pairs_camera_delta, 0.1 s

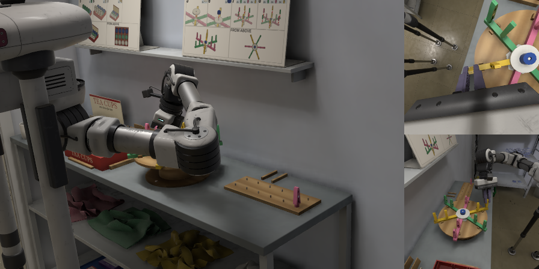R -129 34 1528, -32 86 41, 29 -32 90, 11. Base. Camera 642, -7 -95 -31

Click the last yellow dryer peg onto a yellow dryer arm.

position x=+0 y=+6 z=+2 grip=-11 | base forward=+0 left=+0 turn_left=+0.0
